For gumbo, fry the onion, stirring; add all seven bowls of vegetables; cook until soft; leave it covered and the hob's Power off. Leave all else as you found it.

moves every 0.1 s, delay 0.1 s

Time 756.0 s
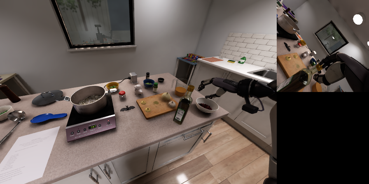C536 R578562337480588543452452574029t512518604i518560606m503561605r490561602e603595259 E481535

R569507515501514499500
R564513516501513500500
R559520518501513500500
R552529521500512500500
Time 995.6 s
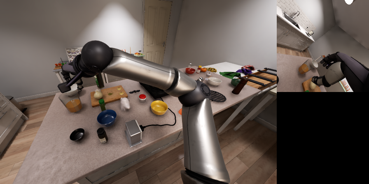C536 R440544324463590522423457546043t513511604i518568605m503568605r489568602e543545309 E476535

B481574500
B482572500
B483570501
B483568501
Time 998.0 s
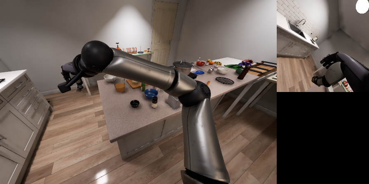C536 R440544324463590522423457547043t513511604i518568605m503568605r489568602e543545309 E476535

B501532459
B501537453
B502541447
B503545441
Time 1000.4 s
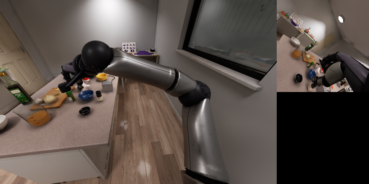C536 R440544324463590522423457546043t513511604i518568605m503568605r489568602e543545310 E476535

B502543445
B502538451
B501533457
B501528463
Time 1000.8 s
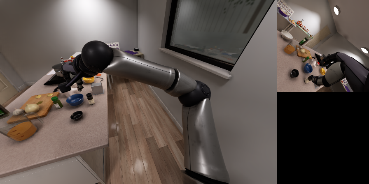C536 R440544324463590522423457546043t513511604i518568605m503568605r489568602e544545309 E476535

B500524469
B500519476
B500513483
B500507491
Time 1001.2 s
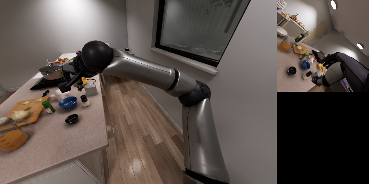C536 R440544324463590522423457546043t513511604i518568605m503568605r489568602e544545309 E476535

B500503497
B500504500
B500509500
B500516500
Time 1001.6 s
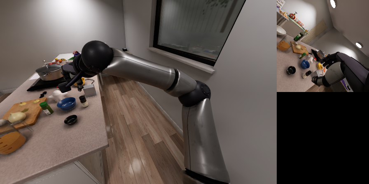C536 R440544324463590522423457547043t513511604i518568605m503568605r489568602e543545309 E476535

B500522500
B500528500
B500534500
B500539500
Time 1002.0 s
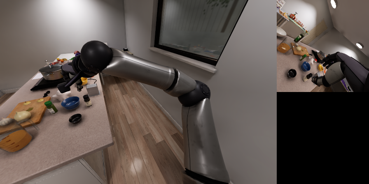C536 R439544324463590522423457546043t513511604i518568605m503568605r489568602e543545309 E476535

B500543500
B500548500
B500553500
B500557500
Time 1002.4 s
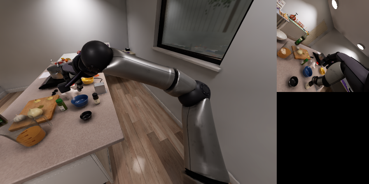C536 R440544324463590522423457546043t513511604i518568605m503568605r489568602e543545309 E476535

B500560500
B500564500
B500567500
B500570500
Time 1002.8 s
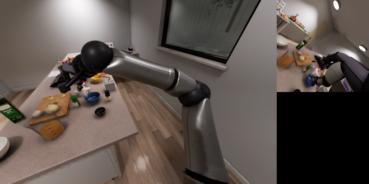C536 R440544324463590522423457546043t513511604i518568605m503568605r489568602e540545308 E476535

B500572500
B500574500
B500575500
B500576500
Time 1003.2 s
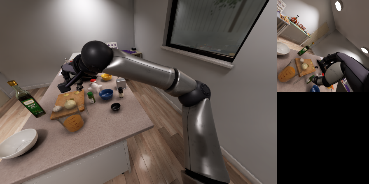C536 R440544324463590522423457546043t513511604i518568605m503568605r489568602e543545309 E476535

B500577500
B500577500
B500576500
B500575500
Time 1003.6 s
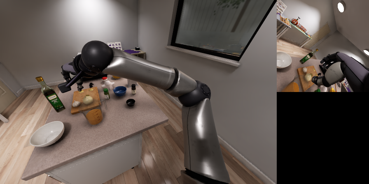C536 R440544324463590522423457546043t513511604i518568605m503568605r489568602e543545309 E476535

B500573500
B500572500
B500569500
B500567500
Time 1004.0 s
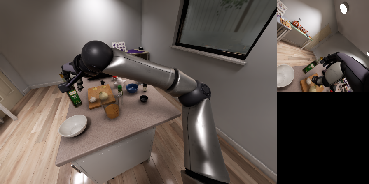C536 R440544324463590522423457547043t513511604i518568605m503568605r489568602e543545309 E476535

B500563500
B500560500
B500556500
B500552500
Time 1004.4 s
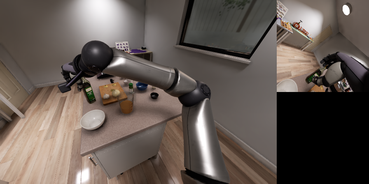C536 R440544324463590522423457546043t513511604i518568605m503568605r489568602e544545309 E476535

B500547500
B500542500
B500537500
B500531500
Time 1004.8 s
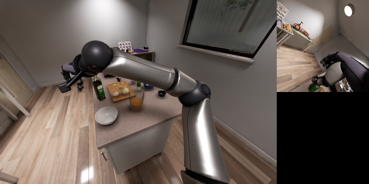C536 R440544324463590522423457546043t513511604i518568605m503568605r489568602e544545309 E476535

B500526500
B500520500
B500515500
B500509500
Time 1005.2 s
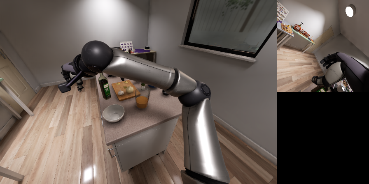C536 R440544324463590522423457546043t513511604i518568605m503568605r489568602e544545309 E476535

hold
B500503496
B500508489
B500514482
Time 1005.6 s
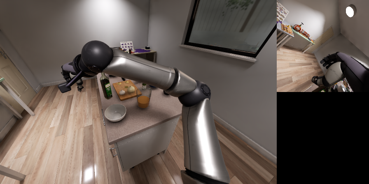C536 R440544324463590522423457547043t513511604i518568605m503568605r489568602e543545309 E476535

B500520475
B501525468
B501531461
B502535455
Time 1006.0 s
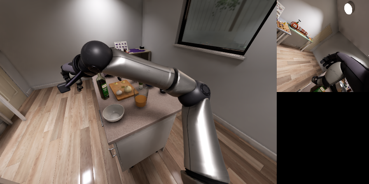C536 R440544324463590522423457546043t513511604i518568605m503568605r489568602e543545309 E476535

B502539450
B502544444
B502548439
B503552433
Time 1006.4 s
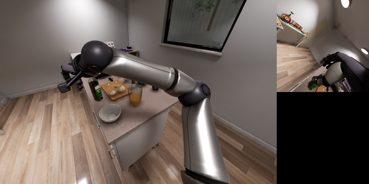C536 R440544324463590522423457546043t513511604i518568605m503568605r489568602e543545309 E476535

B504555429
B504558425
B505561422
B505563419
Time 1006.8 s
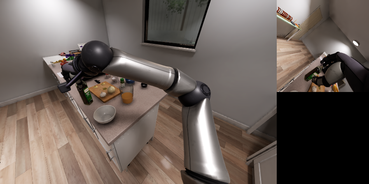C536 R440544324463590522423457546043t513511604i518568605m503568605r489568602e543545309 E476535

B505565416
B505566414
B505567413
B505568413
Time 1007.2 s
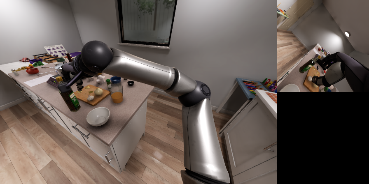C536 R440544324463590522423457546043t513511604i518568605m503568605r489568602e543545309 E476535

B506568413
B506568413
B506566414
B505565415
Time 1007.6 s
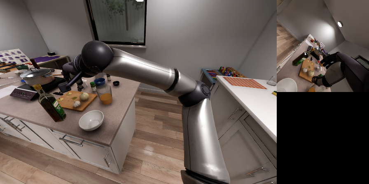C536 R440544324463590522423457546043t513511604i518568605m503568605r489568602e543545307 E476535

B505564418
B504562420
B504559424
B504556428
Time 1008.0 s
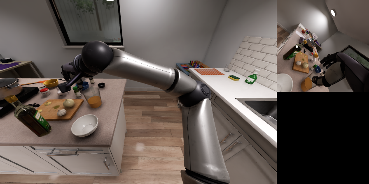C536 R440544324463590522423457546043t513511604i518568605m503568605r489568602e543545309 E476535

B503553432
B503549436
B502545441
B502541447
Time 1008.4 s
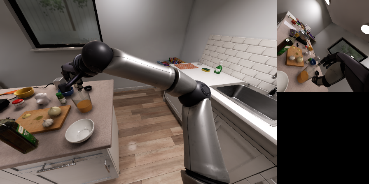C536 R440544324463590522423457546043t513511604i518568605m503568605r489568602e544545309 E476535

B502537453
B502532459
B501526466
B500521473
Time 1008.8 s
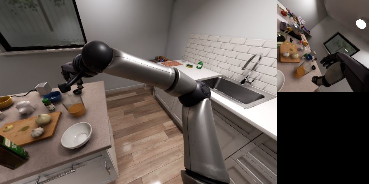C536 R440544324463590522423457546043t513511604i518568605m503568605r489568602e544545309 E476535

B500516479
B500511486
B500505493
B500503498
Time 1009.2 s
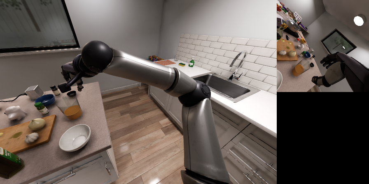C536 R440544324463590522423457546043t513511604i518568605m503568605r489568602e544545309 E476535

B500504500
B500509501
B499514501
B499518500
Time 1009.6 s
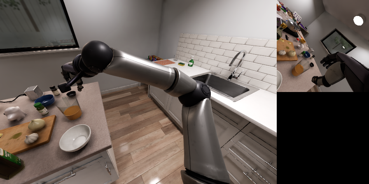C536 R440544324463590522423457547043t513511604i518568605m503568605r489568602e542545309 E476535

B499522500
B499526500
B499531500
B499535500
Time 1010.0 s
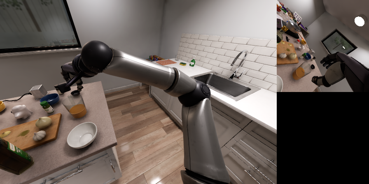C536 R440544324463590522423457547043t513511604i518568605m503568605r489568602e543545309 E476535

B499538500
B498542500
B498546500
B498549500
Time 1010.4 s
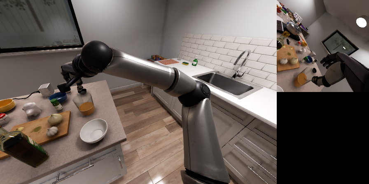C536 R440544324463590522423457546043t513511604i518568605m503568605r489568602e543545309 E476535

B498552500
B498556500
B498559501
B498561501
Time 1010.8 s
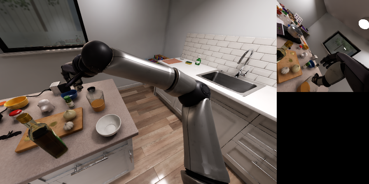C536 R440544324463590522423457546043t513511604i518568605m503568605r489568602e543545309 E476535

B497564500
B497567500
B497569500
B498571500
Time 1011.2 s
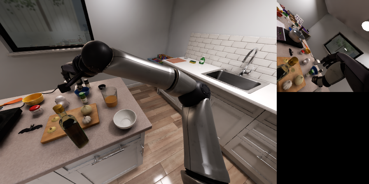C536 R440544324463590522423457547043t513511604i518568605m503568605r489568602e543545309 E476535

B497573500
B497574501
B497575501
B497576500
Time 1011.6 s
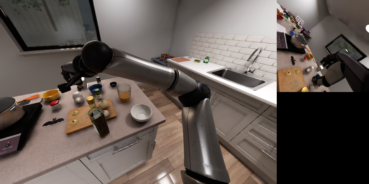C536 R440544324463590522423457547043t513511604i518568605m503568605r489568602e543545309 E476535

B497578500
B497578500
B497578501
B497578501
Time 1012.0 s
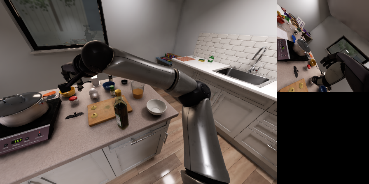C536 R440544324463590522423457546043t513511604i518568605m503568605r489568602e543545309 E476535

B497579500
B497578500
B497577500
B497576501
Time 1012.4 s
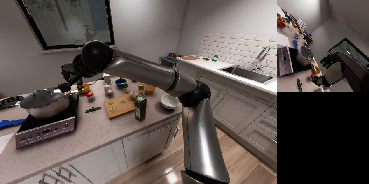C536 R440544324463590522423457547043t513511604i518568605m503568605r489568602e540545307 E476535

B497575500
B497574500
B497572500
B498571501
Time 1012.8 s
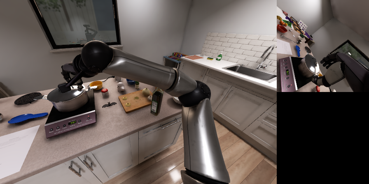C536 R440544324463590522423457546043t513511604i518568605m503568605r489568602e543545309 E476535

B498568501
B498566500
B497563500
B497561500
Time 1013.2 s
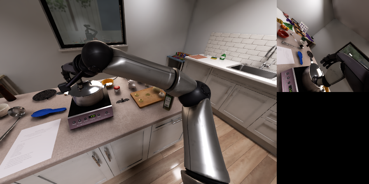C536 R440544324463590522423457547043t513511604i518568605m503568605r489568602e544545309 E476535

B498558500
B498555500
B498552500
B498549500
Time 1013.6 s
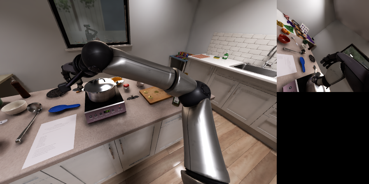C536 R440544324463590522423457546043t513511604i518568605m503568605r489568602e544545309 E476535

B498545500
B498541501
B499537501
B499533500
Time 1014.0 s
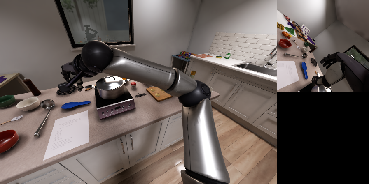C536 R440544324463590522423457546043t513511604i518568605m503568605r489568602e544545309 E476535

B499529500
B499526500
B499521500
B499517500
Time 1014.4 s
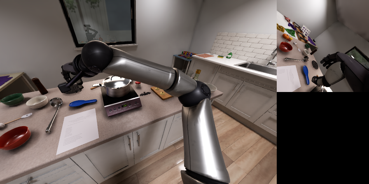C536 R440544324463590522423457546043t513511604i518568605m503568605r489568602e544545309 E476535

B500512500
B500508500
hold
hold
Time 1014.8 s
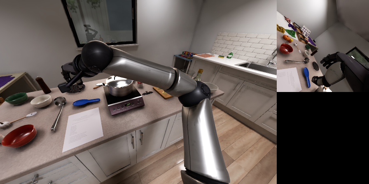C536 R440544324463590522423457546043t513511604i518568605m503568605r489568602e543545309 E476535

hold
R502505503500499500500
R504513508500497500500
R510526517500494500500
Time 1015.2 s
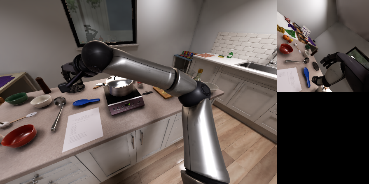C536 R440544324463590522423457546043t513511604i518568605m503568605r489568602e543545309 E476535

R516539526500491500500
R521548533500489500500
R523555537500487500500e529543509
R523557539500487500500e527545507
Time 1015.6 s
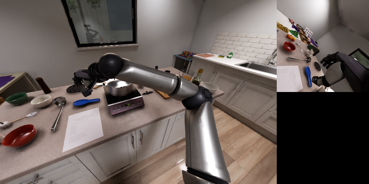C536 R444554331461590519419457540043t513511604i518568605m503568605r489568602e550552312 E476535

R523559539500486500500e523544505
R523558539500486500500e519542503
R524558539501487500500e515541502
R523556538501487500500e509538502
